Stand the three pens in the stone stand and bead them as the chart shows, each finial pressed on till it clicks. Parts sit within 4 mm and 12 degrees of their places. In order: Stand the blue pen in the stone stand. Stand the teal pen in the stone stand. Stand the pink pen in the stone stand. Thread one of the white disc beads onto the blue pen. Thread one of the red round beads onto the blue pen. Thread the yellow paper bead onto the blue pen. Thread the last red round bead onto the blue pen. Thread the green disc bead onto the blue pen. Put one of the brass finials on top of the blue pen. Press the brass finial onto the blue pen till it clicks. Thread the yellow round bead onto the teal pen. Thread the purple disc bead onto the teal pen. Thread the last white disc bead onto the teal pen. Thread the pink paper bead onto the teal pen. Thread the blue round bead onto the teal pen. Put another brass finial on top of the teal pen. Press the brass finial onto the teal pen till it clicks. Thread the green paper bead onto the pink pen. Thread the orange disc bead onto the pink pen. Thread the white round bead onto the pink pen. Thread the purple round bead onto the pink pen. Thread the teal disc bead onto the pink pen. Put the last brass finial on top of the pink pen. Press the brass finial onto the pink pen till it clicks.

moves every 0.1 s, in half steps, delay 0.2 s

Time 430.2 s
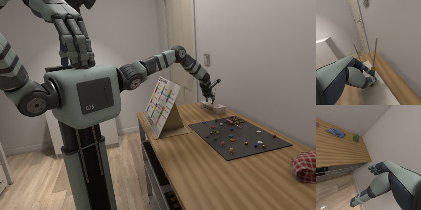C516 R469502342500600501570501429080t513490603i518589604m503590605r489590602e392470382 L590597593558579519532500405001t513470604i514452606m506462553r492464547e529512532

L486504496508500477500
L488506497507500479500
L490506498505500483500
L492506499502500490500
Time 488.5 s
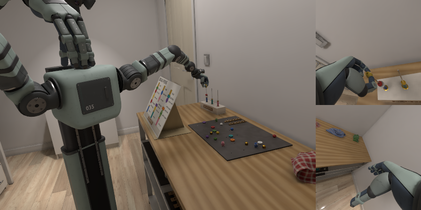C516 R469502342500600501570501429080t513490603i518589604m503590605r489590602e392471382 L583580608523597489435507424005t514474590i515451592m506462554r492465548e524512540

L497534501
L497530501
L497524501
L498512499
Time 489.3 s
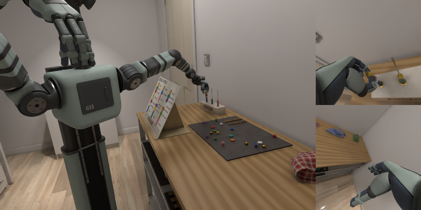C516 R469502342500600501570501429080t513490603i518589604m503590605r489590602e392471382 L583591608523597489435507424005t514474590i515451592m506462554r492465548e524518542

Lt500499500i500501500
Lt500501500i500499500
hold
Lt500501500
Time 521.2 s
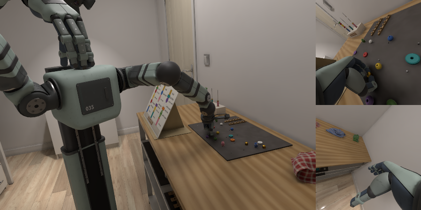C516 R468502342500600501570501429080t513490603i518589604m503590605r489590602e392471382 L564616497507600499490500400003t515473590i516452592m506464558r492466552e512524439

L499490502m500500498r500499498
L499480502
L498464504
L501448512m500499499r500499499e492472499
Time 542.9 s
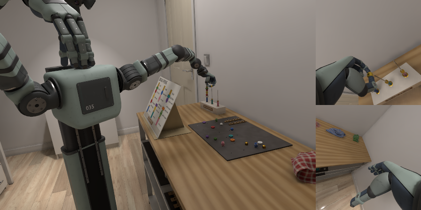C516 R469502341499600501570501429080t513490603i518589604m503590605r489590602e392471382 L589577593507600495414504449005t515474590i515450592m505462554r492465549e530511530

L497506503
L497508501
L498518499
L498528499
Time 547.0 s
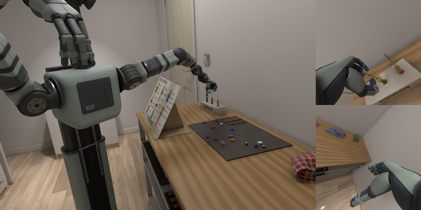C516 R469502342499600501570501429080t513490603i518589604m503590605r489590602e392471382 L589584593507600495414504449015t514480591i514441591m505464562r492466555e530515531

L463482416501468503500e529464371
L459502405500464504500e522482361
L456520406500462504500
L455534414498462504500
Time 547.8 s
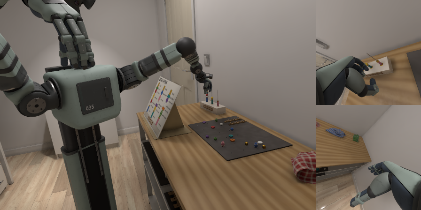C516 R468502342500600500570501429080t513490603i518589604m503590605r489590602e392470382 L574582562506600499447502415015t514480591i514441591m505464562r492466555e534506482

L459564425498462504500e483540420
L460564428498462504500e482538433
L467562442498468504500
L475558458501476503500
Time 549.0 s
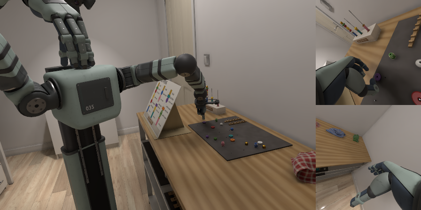C516 R468502342500600501570501429080t513490603i518589604m503590605r489590602e392470382 L562609537502600500487500401015t514480591i514441591m505464562r492466555e530520461

L502526501
L500524500
L500520500
L497516501
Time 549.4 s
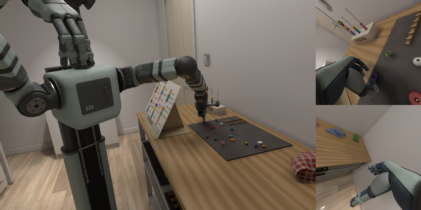C516 R469502342500600501570501429080t513490603i518589604m503590605r489590602e392471382 L563613537501600500487500401015t514480591i514441591m505464562r492466555e532524462

L496508500
hold
hold
hold
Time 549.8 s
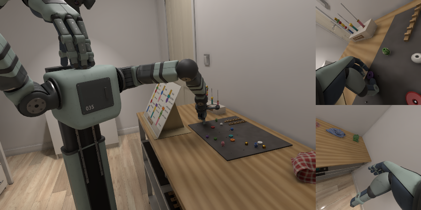C516 R469502342500600501570501429080t513490603i518589604m503590605r489590602e392471382 L563616537501600500487500401015t514480591i514441591m505464562r492466555e532526462

Lt500496500i500503501
Lt500495500i500504501
Li500505500
Li501506500
Li501506500
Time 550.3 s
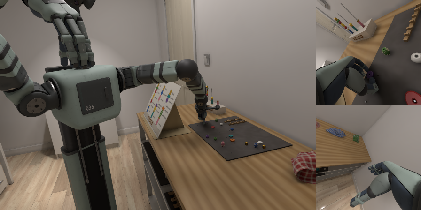C516 R468502342500600501570501429080t513490603i518589604m503590605r489590602e392471382 L563616537502600500487500401010t514477591i514444592m505464562r492466555e532526462

Lt500501499i500502499
Lt500498498i500502498m500500498r500500498
Lm500500497
Lt501495498i501504498r500500497
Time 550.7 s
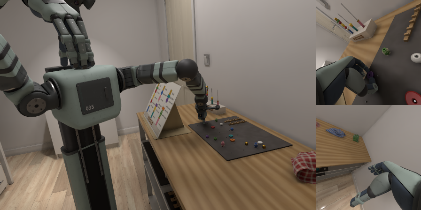C516 R468502342500600501570501429080t513490603i518589604m503590605r489590602e392471382 L563616537502600500487500401009t514477591i515447592m505464562r492466555e532526462

Lt501496499m500500497
Lr500500498
Lm500500497r500500498
Lr500500498
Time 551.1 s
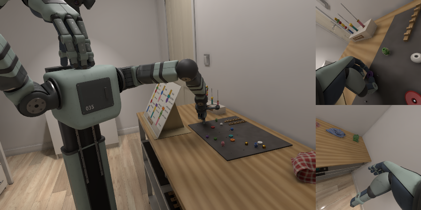C516 R468502342500600501570501429080t513490603i518589604m503590605r489590602e392471382 L563616537502600500487500401008t514476590i515447591m506464558r492466552e532526462

L499500502
L499498502i500504499m500499498r500499498
L497492501
L497482501
L499466502e494482493
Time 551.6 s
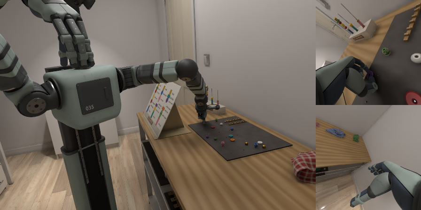C516 R468502342500600501570501429080t513490603i518589604m503590605r489590602e392471382 L563616537502600500487500401008t514476590i515448591m506463555r492465549e532525462

L501450507500502500500e493474495
L509434524500512500500
L517426545500522500500
L524424565500530500500
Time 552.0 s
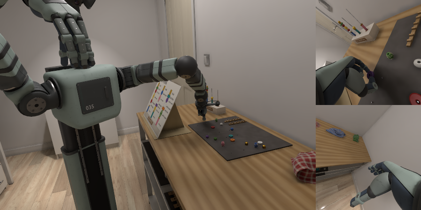C516 R469502342500600501570501429080t513490603i518589604m503590605r489590602e392470382 L563609537502600500487501401008t514476591i515448592m506463555r492465549e531521461

L529426574500536500500
L530428577501538498500
L531428579501538498500e514468578
L529432578500536500500e511474584
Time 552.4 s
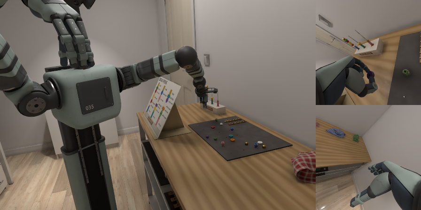C516 R468502342500600501570501429080t513490603i518589604m503590605r489590602e392470382 L568594550501600500466500406008t514476591i515448592m506463555r492465549e533512471

L530436577500536500500
L531446579501536498500
L531456584501536498500
L534470592500538500500
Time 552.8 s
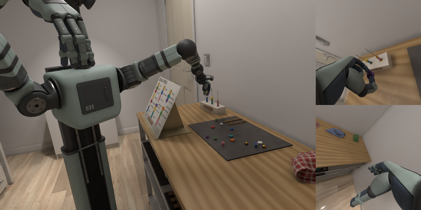C516 R469502342500600501570501429080t513490603i518589604m503590605r489590602e392470382 L575580566501600499442500419008t514476591i515448592m506463555r492465549e536506489

L534482596500536500500
L531494588499532497500
L527500573499528497500
L515510544501518498500
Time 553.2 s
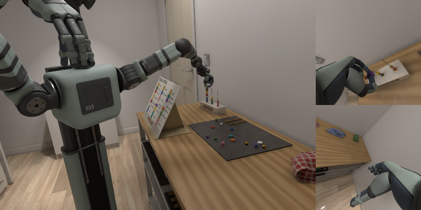C516 R469502342500600501570501429080t513490603i518589604m503590605r489590602e392470382 L583573586500600499422499437008t514476591i515448592m506463555r492465549e533505516

L507516518501508498500
L503508503
hold
hold
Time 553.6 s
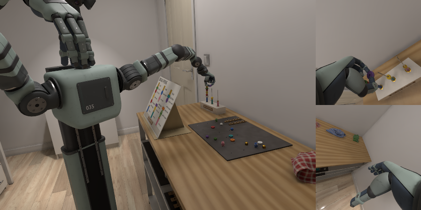C516 R468502342500600500570501429080t513490603i518589604m503590605r489590602e392471382 L587576597501600498414499449008t514476591i515448592m506463555r492465549e528512533

hold
hold
hold
L500500491498500504500
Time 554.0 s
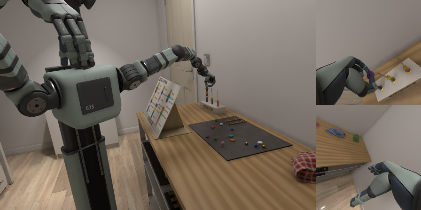C516 R469502342500600501570501429080t513490603i518589604m503590605r489590602e392471382 L587576597501600498414500449008t514476591i515448592m506463555r492465549e528512533

L503500484497500507500
L505502483495500507500
L504504486496500505500
L499506493
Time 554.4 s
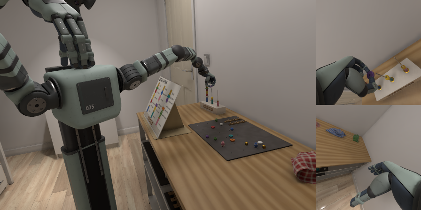C516 R469502342500600501570501429080t513490603i518589604m503590605r489590602e392471382 L588577595498600497414497449008t514476591i515448592m506463555r492465549e529512533

L496506498499500502500
L498506499
L498508499
L497516501
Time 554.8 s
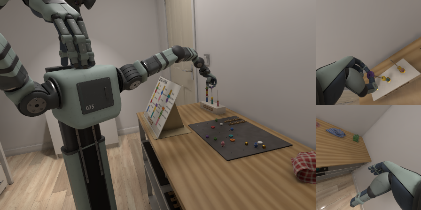C516 R469502342499600501570501429080t513490603i518589604m503590605r489590602e392471382 L589578593496600495414494449008t514476591i515448592m506463555r492465549e529513533

L497524503
L497530503
L497534501
L497534501
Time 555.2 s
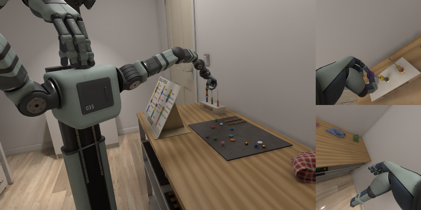C516 R469502342500600501570501429080t513490603i518589604m503590605r489590602e392471382 L589582593496600495414494449008t514476591i515448592m506463555r492465549e529515534

L497534501
L497530501
L497524501
L495512502
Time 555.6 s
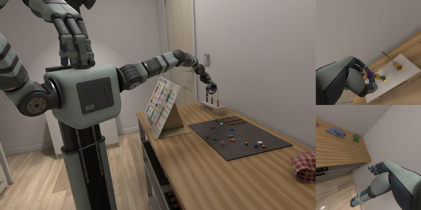C516 R469502342500600501570501429080t513490603i518589604m503590605r489590602e392471382 L589590594495600495414493449008t514476591i515448592m506463555r492465549e529519535

L496502500
hold
hold
Li501503499
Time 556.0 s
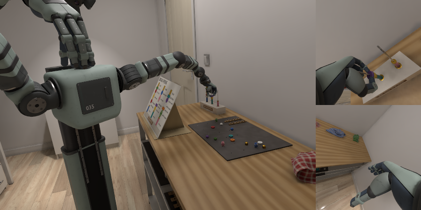C516 R469502342500600501570501429080t513490603i518589604m503590605r489590602e392471382 L589593594496600495414494449008t515476591i515448592m506463555r492465549e529520535

L498498499t500499500i500501500
Lt500501500i500499500
hold
Lt500501500i500499500
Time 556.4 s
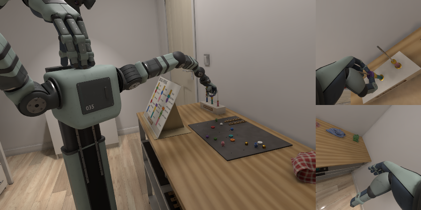C516 R469502342500600501570501429080t513490603i518589604m503590605r489590602e392471382 L589593594496600495414494449008t514476591i515448592m506463555r492465549e529520535

Lt500502500i500499500
Lt500504500i500497500
Li499496500
Li499496500m500501503r500501503
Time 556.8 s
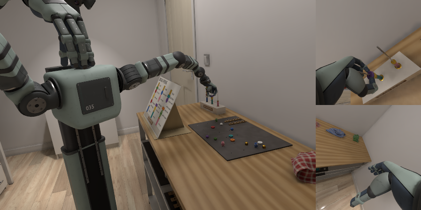C516 R469502342500600501570501429080t513490603i518589604m503590605r489590602e392471382 L589593594495600495414494449011t514478591i515446592m506463555r492465549e529521535

Lt499500500m500500505r500501505
Lt500499500m500501506
Lr500500503
L497494501m500500503r500500502
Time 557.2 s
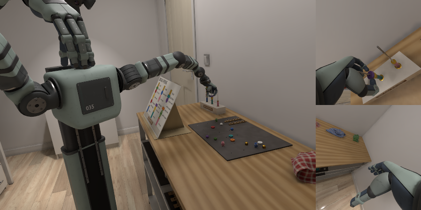C516 R469502342500600501570501429080t513490603i518589604m503590605r489590602e392471382 L589593594495600495414494449015t514481591i514442592m506463558r492466552e529520535

L497474501
L496450498r500500501
L497426497
L497414492
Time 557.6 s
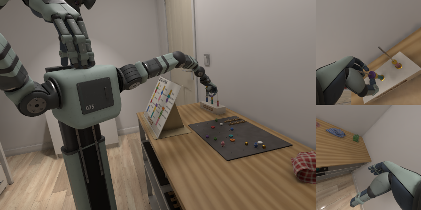C516 R469502342499600501570501429080t513490603i518589604m503590605r489590602e392471382 L589591594495600495414494449015t514480591i514442592m506464562r492466555e529520535

L501430463500506500500
L507458429498510499500e522468435
L513482405498514499500
L516498395499516497500
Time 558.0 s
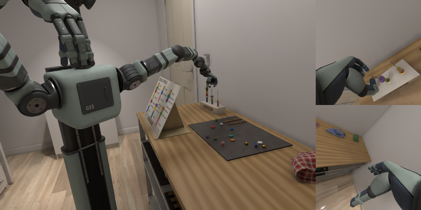C516 R468502342500600500570501429080t513490603i518589604m503590605r489590602e392471382 L589576591496600495413494451015t514480591i514442592m506463562r492466555e529511531

L513506392499516497500
L512510394500516500500
L512514394500516500500
L513520396498518499500
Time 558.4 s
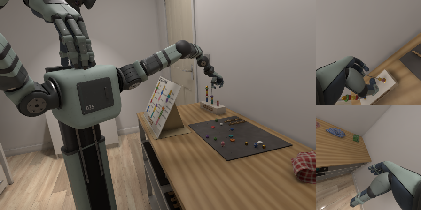C516 R469502341499600501570501429080t513490603i518589604m503590605r489590602e392471382 L593575566497600495408495462015t514480591i514442592m506463562r492466555e535506508

L513524396499518497500
L515526397499516497500e504514427
L514528395498516499500e501520428
L514528395498516499500
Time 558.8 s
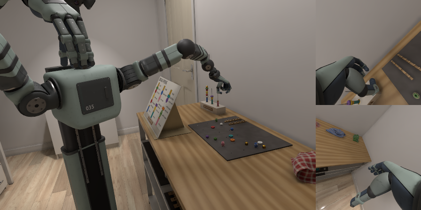C516 R468502342500600500570501429080t513490603i518589604m503590605r489590602e392470382 L596579547497600495404496473015t514480591i514442592m506463562r492466555e536506496

L513528396499516497500
L512526398499516497500
L513526396498516499500
L513528396498518499500
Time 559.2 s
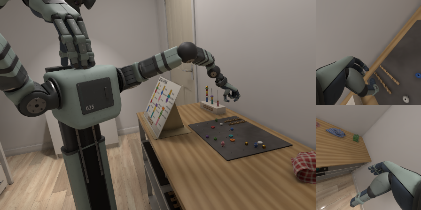C516 R469502342499600501570501429080t513490603i518589604m503590605r489590602e392470382 L601586521498600495401497486015t514480591i514442592m506463562r492466555e535510478

L513528396501518498500
L513528396501516498500e486526448
L514526395499516497500e486528452
L513526396499516497500e486526459
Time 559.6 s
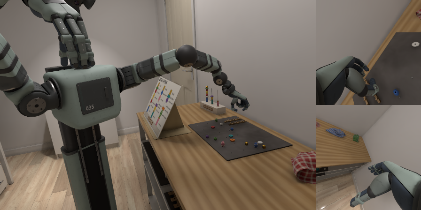C516 R469502342499600500570501429080t513490603i518589604m503590605r489590602e392470382 L604592499498600495400498499015t514480591i514442592m506463562r492466555e532514467

L512526398498516499500e489528467
L513528401498516499500e490528474
L511534411499516497500
L507540429499512497500
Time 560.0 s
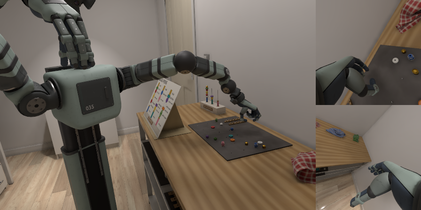C516 R468502342500600501570501429080t513490603i518589604m503590605r489590602e392470382 L608598476498600495401499511015t514480591i514442592m506463562r492466555e529520459

L503538458
L501530483500502500500
L499516497
hold
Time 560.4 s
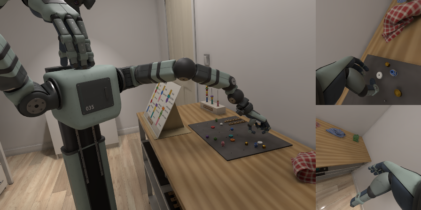C516 R469502341500600501570501429080t513490603i518589604m503590605r489590602e392470382 L610606464499600495402500518015t514480591i514442592m506463562r492466555e529525457

hold
hold
L501510498
L504522495
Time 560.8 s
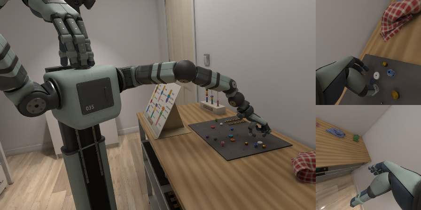C516 R468502342500600501570501429080t513490603i518589604m503590605r489590602e392470382 L610608463499600495402500518015t514480591i514442592m506463562r492466555e529526457

L504528495
L502524496
L498520499
L498514499
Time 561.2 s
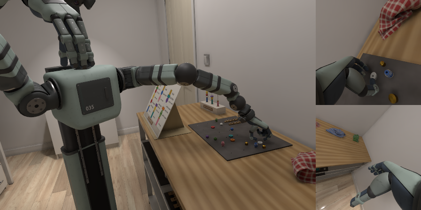C516 R469502342500600501570501429080t513490603i518589604m503590605r489590602e392471382 L611613462499600495402500518015t514480591i514442592m506463562r492466555e530529458

L497508501
hold
hold
hold
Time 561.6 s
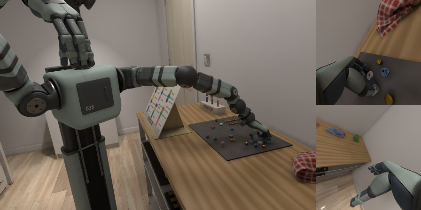C516 R468502342500600501570501429080t513490603i518589604m503590605r489590602e392470382 L611616462499600495402500518015t514480591i514442592m506463562r492466555e531532459

Lt500496500i500504500
Lt500495500i501505500
Li501505500
Li501505500
Lt500502499i500502499
Lt500499498i500503498m500500498r500500498
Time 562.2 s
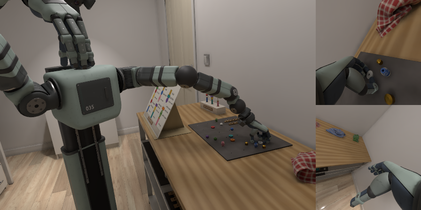C516 R468502342500600501570501429080t513490603i518589604m503590605r489590602e392470382 L611616462499600495402500518009t514476591i515446592m506463562r492466555e531532459

Lt500497498m500500497
Lt501495499i501503499r500500497
Li501504499m500500497
Lr500500498
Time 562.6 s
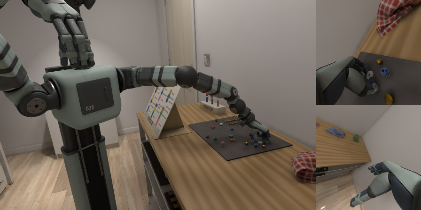C516 R468502342500600501570501429080t513490603i518589604m503590605r489590602e392471382 L611616462499600495402500518008t514476590i515447591m506463560r492466554e531532459

Lm500500497r500500498
L498494499r500500498
L498486499
L497472503t500496499i500504499m500500498r500499498
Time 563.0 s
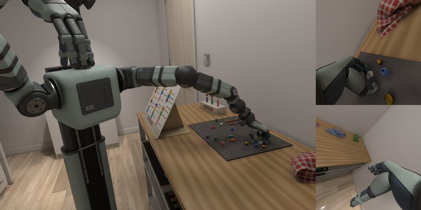C516 R468502342500600501570501429080t513490603i518589604m503590605r489590602e392470382 L611616462499600495402500518008t515476590i515448591m506463557r492466551e531532459

L498456505
L494444524500498500500
L488444556500492500500e497464503
L482448584500486500500e500466509
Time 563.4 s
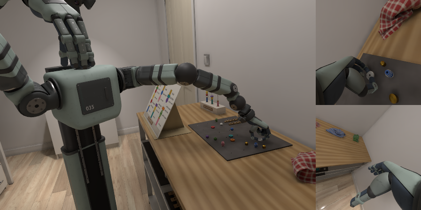C516 R469502342500600501570501429080t513490603i518589604m503590605r489590602e392470382 L611611462499600495402500518008t514476591i515448592m506463555r492465549e530528458

L480458599500484500500e506468520
L482464604500484500500e511474529
L482466606500484500500t501495498m500499500r500499499e513478534
L480466605500484500500e512478536
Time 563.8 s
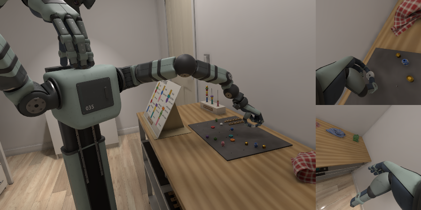C516 R468502342500600501570501429080t513490603i518589604m503590605r489590602e392470382 L608599481500600495400500508007t514476591i515448592m506463554r492465549e531518462

L479464607500484500500e513478541
L480464605500484500500
L480464605500484500500
L480464605500484500500
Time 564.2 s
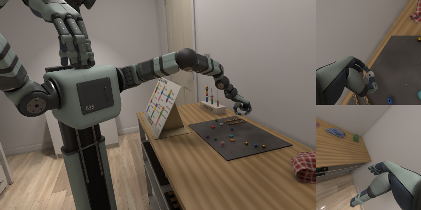C516 R469502342499600501570501429080t513490603i518589604m503590605r489590602e392470382 L604593501500600494400500497008t515476591i515448592m506462554r492464548e533515469

L480466605500484500500
L480466605503484499500
L481464603502484501500e507490558
L480464605500484500500e506492562
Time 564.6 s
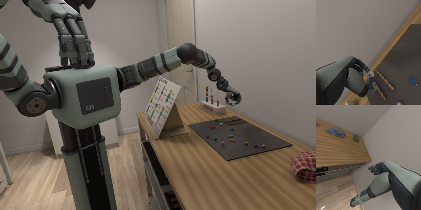C516 R469502342500600501570501429080t513490603i518589604m503590605r489590602e392470382 L600586524501600494401500485008t515476591i515448592m506462554r492464548e536510481

L478466604500484500500
L478466604501484498500
L479468607501484498500
L479474607500484500500
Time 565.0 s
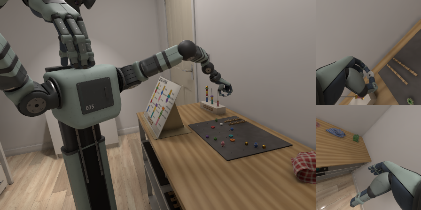C516 R469502342499600501570501429080t513490603i518589604m503590605r489590602e392470382 L596580546501600495404500473008t515476591i515448592m506462554r492464548e537507495

L479480607500484500500
L479484607501484498500
L478488608501484498500
L478494604500484500500
